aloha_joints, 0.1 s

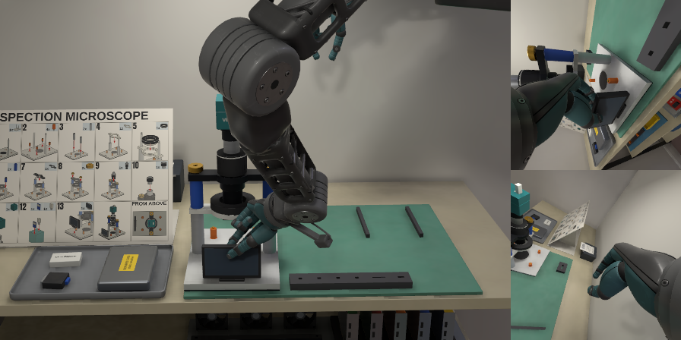R joints 35 55 -53 128 38 -67 39, 457 -149 377, 0 1 -100, 90 43 1, 9, tips 15 29 124, 15 64 125, 7 43 74, -10 40 66. L joints 27 53 -100 98 -48 -52 62, 366 265 86, 55 44 -71, -61 79 2, 9, tips 14 -34 124, 23 -58 125, 7 -58 125, -10 -43 56. Torso joints 626. Base. Camera -452 1187 701, 60 -72 -35, -77 -64 -1
[0.475, 0.927, -1.747, 1.708, -0.843, -0.901, 1.090, 0.10, 0.014, -0.034, 0.124, 0.023, -0.058, 0.125, 0.007, -0.058, 0.125, -0.010, -0.043, 0.056, 0.610, 0.961, -0.930, 2.226, 0.664, -1.172, 0.674, 0.09, 0.015, 0.029, 0.124, 0.015, 0.064, 0.125, 0.007, 0.043, 0.074, -0.010, 0.040, 0.066, 0.626, 0.000, 0.000, 0.000]

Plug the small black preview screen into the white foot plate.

[0.475, 0.925, -1.747, 1.704, -0.840, -0.898, 1.090, 0.20, 0.014, -0.028, 0.124, 0.023, -0.065, 0.125, 0.007, -0.066, 0.125, -0.010, -0.042, 0.058, 0.610, 0.961, -0.930, 2.226, 0.664, -1.172, 0.674, 0.10, 0.015, 0.030, 0.124, 0.015, 0.064, 0.125, 0.007, 0.044, 0.074, -0.010, 0.040, 0.066, 0.626, 0.000, 0.000, 0.000]
